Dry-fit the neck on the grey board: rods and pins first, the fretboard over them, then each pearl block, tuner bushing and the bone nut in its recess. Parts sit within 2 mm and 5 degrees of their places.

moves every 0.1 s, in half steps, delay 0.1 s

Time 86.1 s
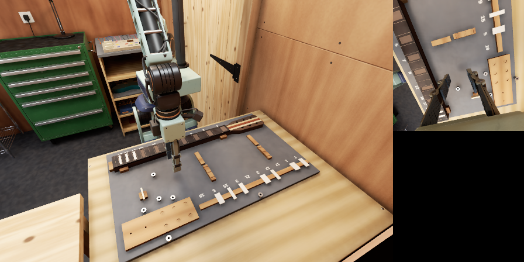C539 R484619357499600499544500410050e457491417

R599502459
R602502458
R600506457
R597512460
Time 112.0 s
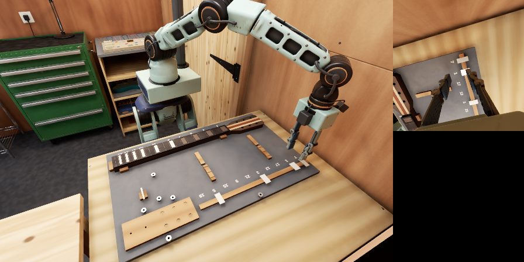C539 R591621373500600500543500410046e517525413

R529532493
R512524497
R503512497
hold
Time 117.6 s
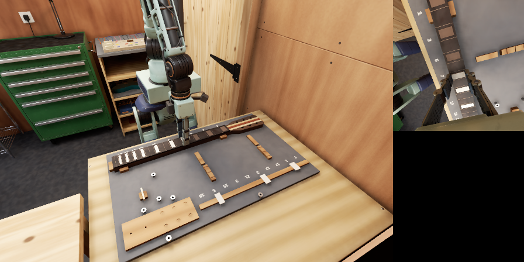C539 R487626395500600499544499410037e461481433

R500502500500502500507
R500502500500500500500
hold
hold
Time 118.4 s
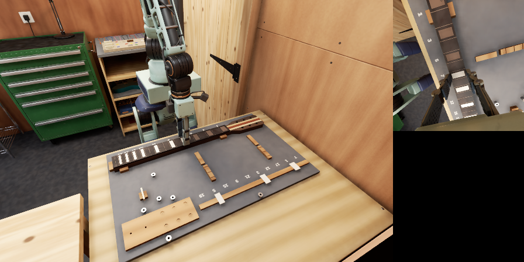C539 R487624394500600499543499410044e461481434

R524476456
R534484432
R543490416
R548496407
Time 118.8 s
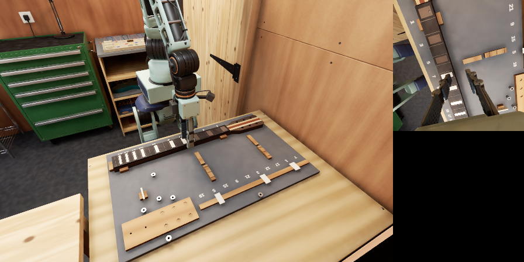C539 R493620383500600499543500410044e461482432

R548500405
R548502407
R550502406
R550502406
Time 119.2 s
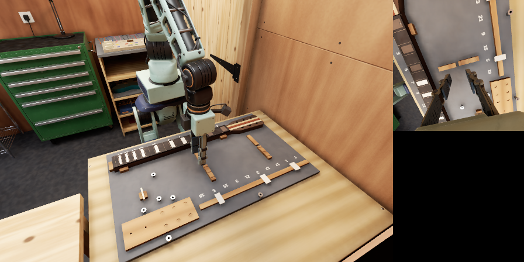C539 R503619363500600500543500410044e464490418

R548504407
R547510409
R544518415
R537526431
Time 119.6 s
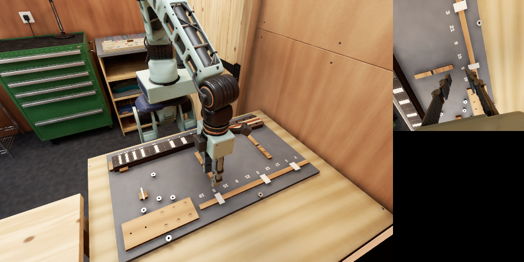C539 R514621343500600500543500410044e470502405

R526530450
R515528472
R506522487
R502512496
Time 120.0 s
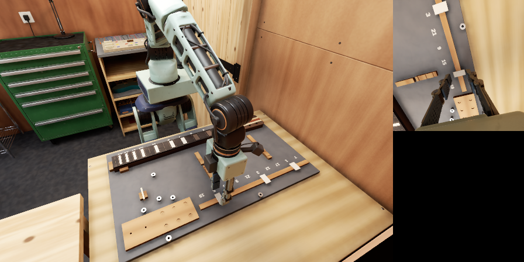C539 R519627334500600500543500410044e475513397

hold
hold
hold
R498508499
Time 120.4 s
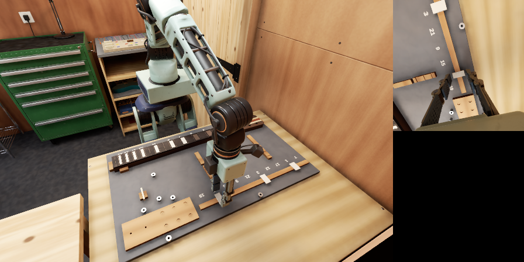C539 R519628334500600499543499410044e475514397

R498514499
R500514500
R500508500
R500504500
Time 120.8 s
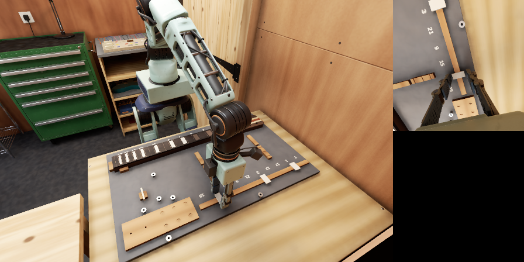C539 R519630334500600499543499410044e475515396

hold
R500500500500500500488
hold
hold
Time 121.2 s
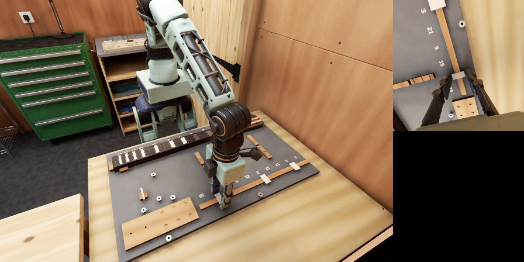C539 R518631334500600499543499410039e475515396

hold
hold
R500500500500500500496
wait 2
R500488500
R501474503
R496464520
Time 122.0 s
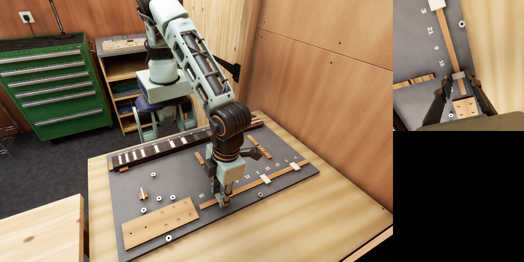C539 R518630334500600499543499410036e475515396

R487462538
R480468565
R475478587
R472490599
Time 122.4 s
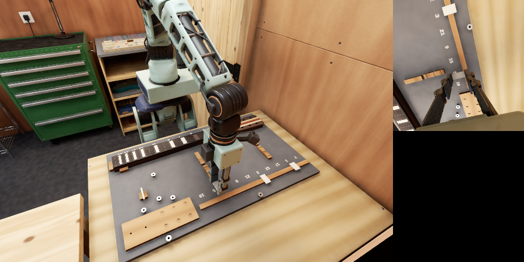C539 R516622342500600499543499410036e472505403

R471496601
R470500603
R471500601
R471500601
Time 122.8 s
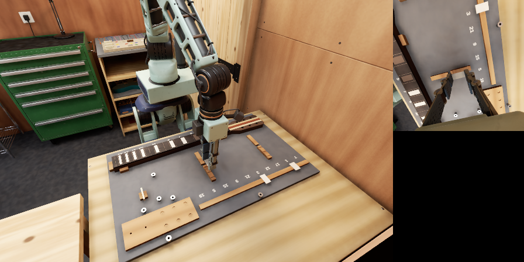C539 R510621364500600498543498410036e469492416

R472500603
R472502599
R474506593
R478510580
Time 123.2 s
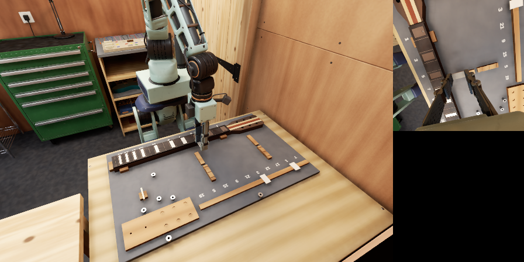C539 R504621385500600498543498410036e467484429

R481514562
R489516541
R495514522
R499510508
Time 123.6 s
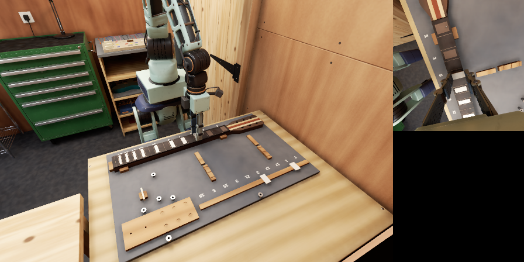C539 R500624399500600499543499410036e467481435

hold
hold
hold
R498502499
R498506499
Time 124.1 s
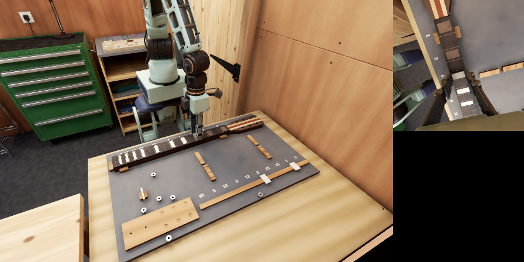C539 R499625401500600499543499410036e467481435

hold
hold
R500502500500500500510
R500502500500500500507
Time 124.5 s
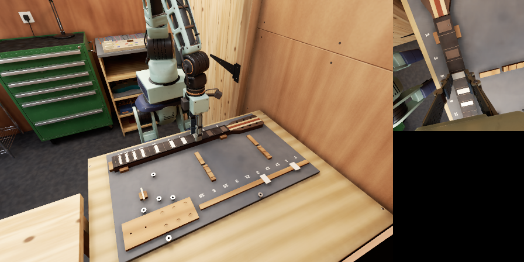C539 R499626400500600499543499410036e467481434

hold
hold
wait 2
R500490500
R503476497
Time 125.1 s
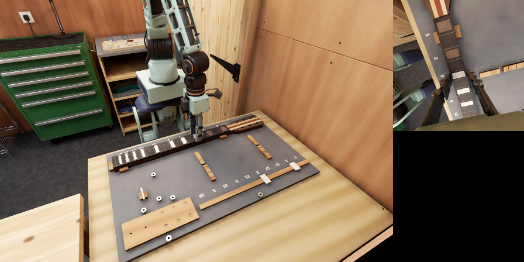C539 R499626400500600499543499410042e467481434

R518472484
R538474469
R557484455
R568490445
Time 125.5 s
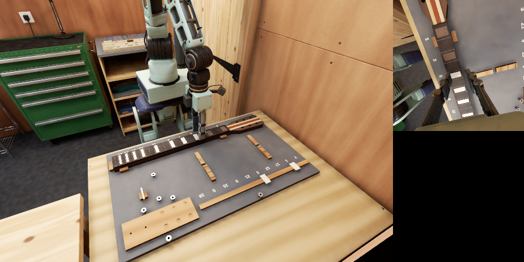C539 R503621397500600499543499410043e467480436

R575496439
R578500436
R579502434
R579502434
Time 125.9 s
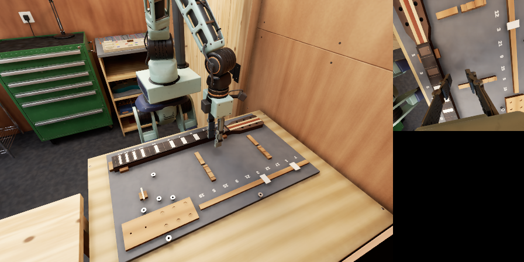C539 R519619385500600500543500410043e473487425

R578500436e533544449
R580500437
R579502434
R578506436
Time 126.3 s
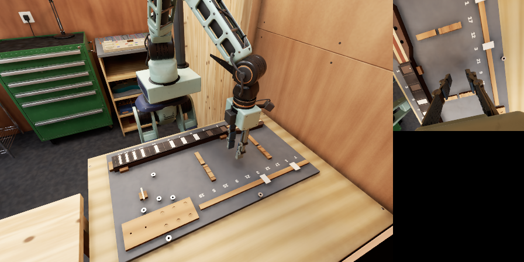C539 R536619370500600500543500410043e481497414

R575512439
R569518443
R557526455
R543530467
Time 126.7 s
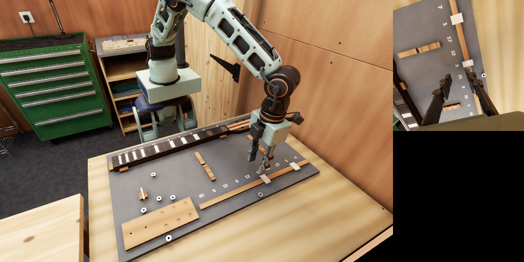C539 R552622357500600500543501410043e492510405

R524528480
R509522491
R501512498
hold
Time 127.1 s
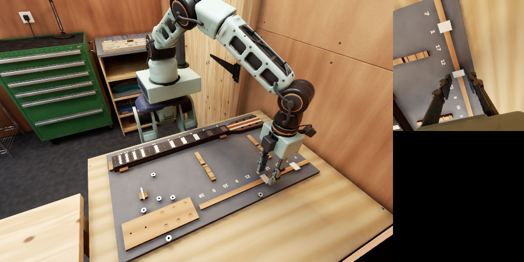C539 R558627353500600500543500410043e497518402

hold
R500508500
R502514501
R502514501
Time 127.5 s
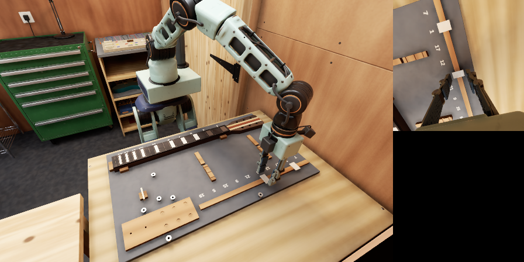C539 R558628352500600499543499410043e497519402

R500508500
hold
R500502500
R500500500500500500488
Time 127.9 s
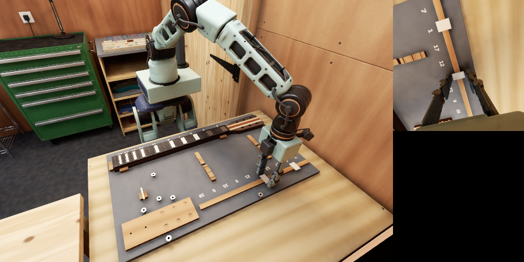C539 R558631353500600500543499410043e498520401

hold
R500500500
hold
hold
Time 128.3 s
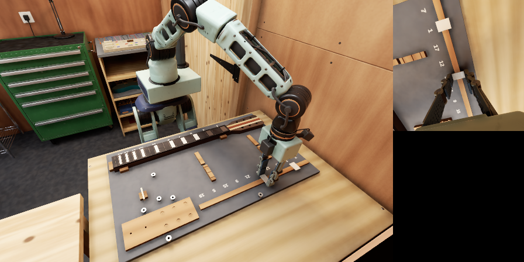C539 R558631353500600500543499410034e498520401

hold
R500488500500500500496
R499474502
R486462516
R472460534
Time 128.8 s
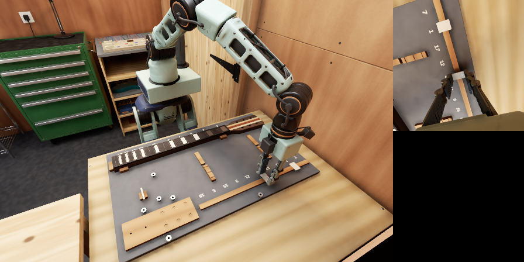C539 R558628353500600499543499410034e497518402

R455468552
R441480568
R434490580
R431494583
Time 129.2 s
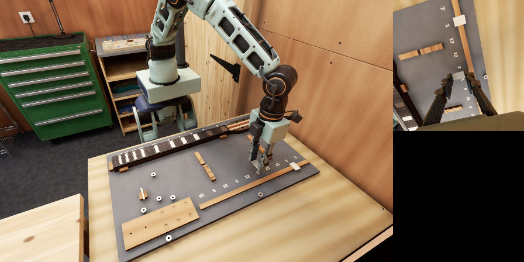C539 R550622363501600499543499410034e490505409

R430498585
R430500585
R431500583
R432502584
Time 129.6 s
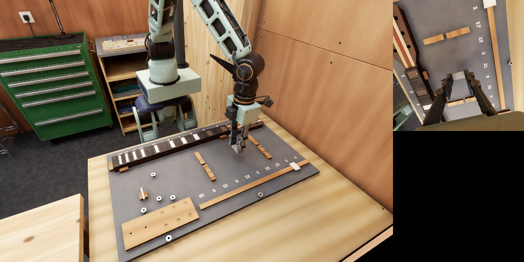C539 R534621381501600499543498410034e481492420

R434504580
R436506576
R445510565
R458512551
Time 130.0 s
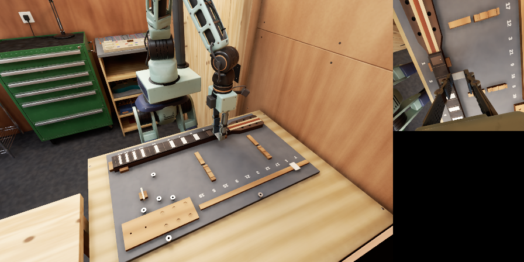C539 R520622399501600499543499410034e475483431

R475514533
R486516518
R495510507
R499504502
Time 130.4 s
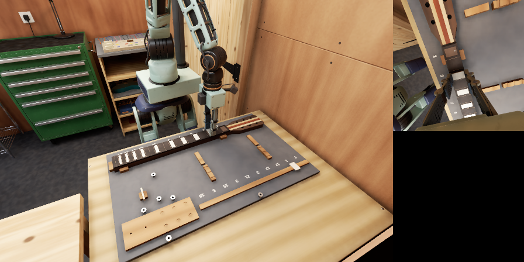C539 R513625407500600499543499410034e473482435

hold
R500500500
hold
R500502500
R500506500
hold
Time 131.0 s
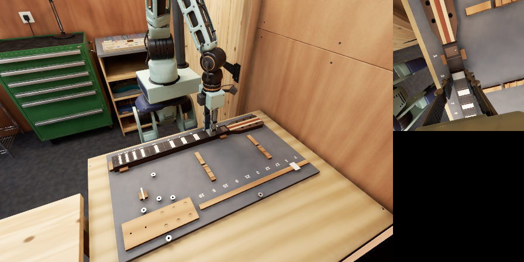C539 R513625407500600499543499410034e474482434

hold
hold
R498498499
R498494499
R500498500
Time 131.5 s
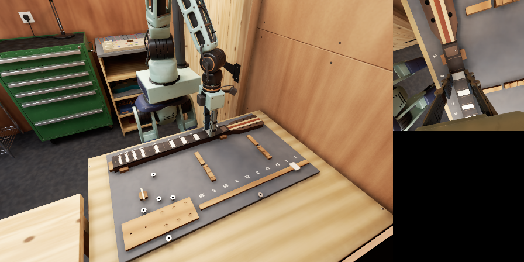C539 R513626407500600499543499410034e474482434

R500504500
R500506500
hold
hold
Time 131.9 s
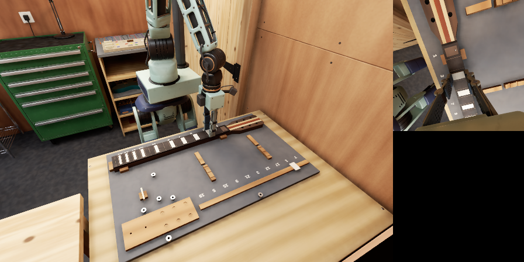C539 R513626407500600499543499410034e474482434

R500502500500500500510
R500502500500500500507
hold
hold
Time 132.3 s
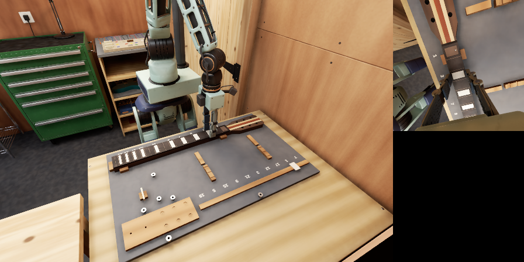C539 R513626407500600499543499410041e474482434

hold
hold
R500490500
R503476497
R520470489
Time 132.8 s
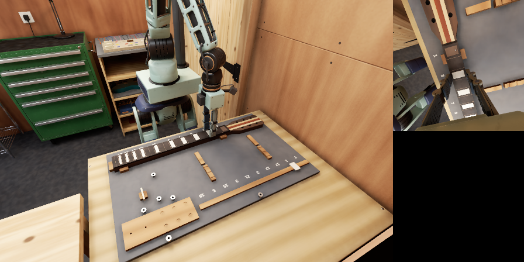C539 R513625407500600500543500410041e473482435

R540474478
R563482467
R578490458
R586496455
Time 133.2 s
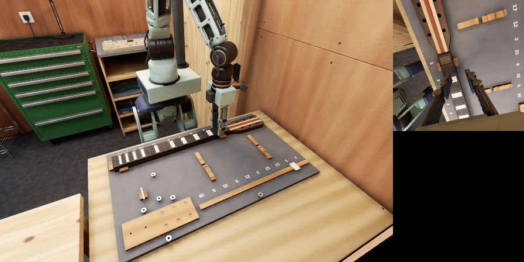C539 R523619402500600500543500410041e475482434

R586500453
R586500453
R586500453
R588500454
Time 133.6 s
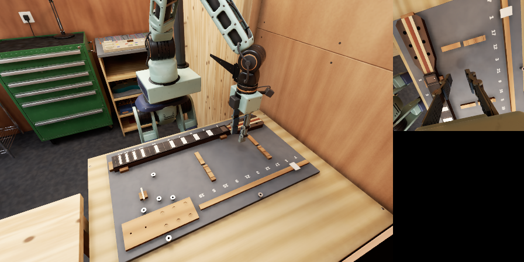C539 R542619391500600500543500410041e484490424

R589500452
R589502452
R587502451
R586502453
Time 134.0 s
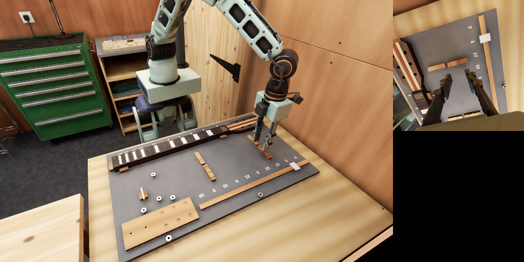C539 R561619381500600500543500410041e495500416

R588506454
R586512455
R580518457
R563526467
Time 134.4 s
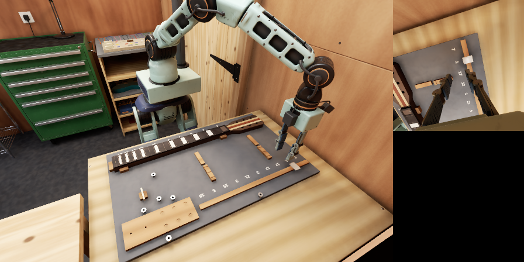C539 R580621371500600501543501410041e508515411

R546532475
R526530485
R511522494
R503510497
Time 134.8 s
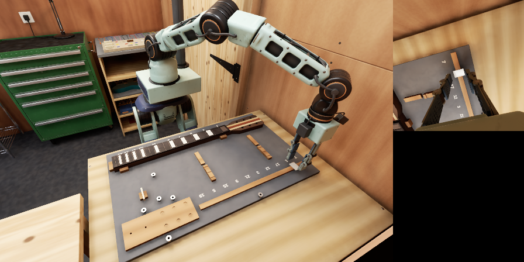C539 R588627367500600500543500410041e516529409

R501502498
hold
R500500500
hold
R500508500
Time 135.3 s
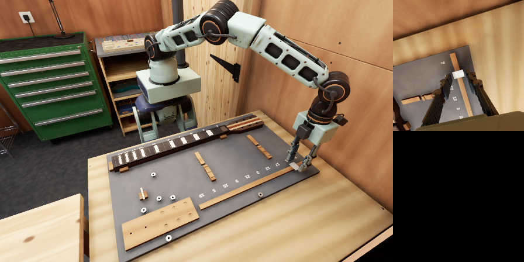C539 R588628367500600500543500410041e517530409

R500514500
R500514500
R502508501
R500504500
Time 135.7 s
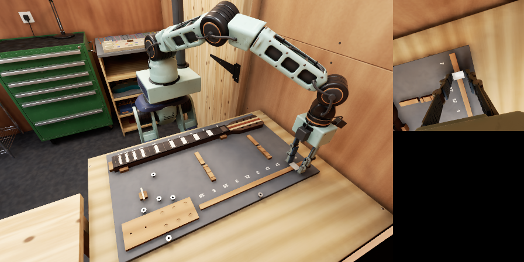C539 R588630367500600500543500410041e517531409

R500502500
R500500500500500500488
hold
hold
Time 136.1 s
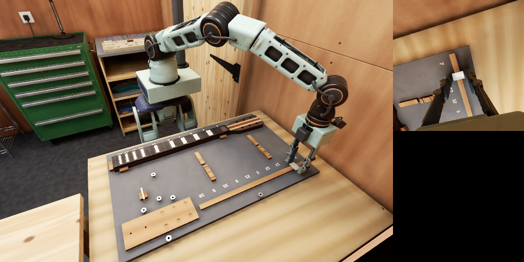C539 R588631367500600500543499410038e517531409

hold
hold
hold
R500488500500500500496
R497474503
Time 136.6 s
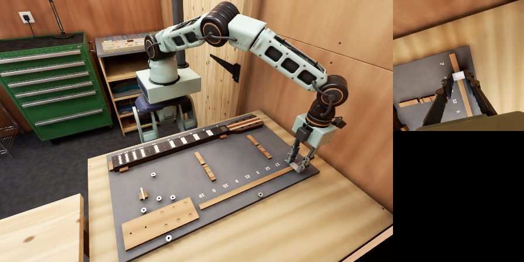C539 R588630367500600500543500410032e517531409

R486464511
R470462524
R450468539
R433478552
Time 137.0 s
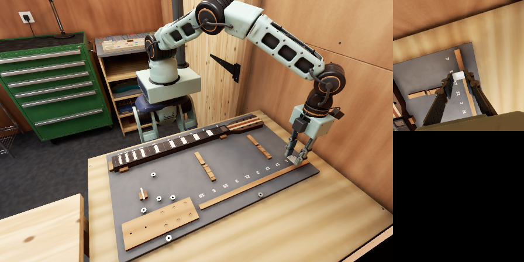C539 R584623370501600499543499410032e513523410

R426488559e444424519
R422494564e445432521
R420498563
R420500563
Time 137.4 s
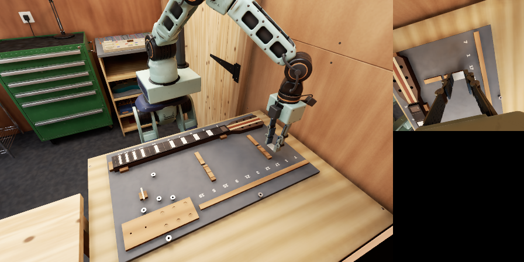C539 R568621383501600499543498410032e501506415

R422500564
R421500566
R422500564
R422502562
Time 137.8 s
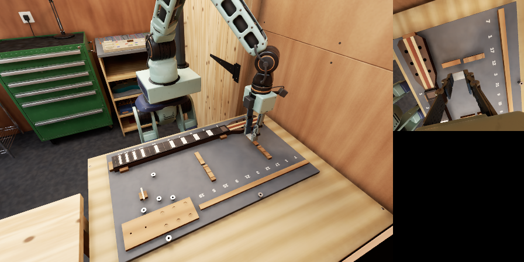C539 R551621397501600499543498410032e491494423

R425504561
R428506558
R440510548
R453514538
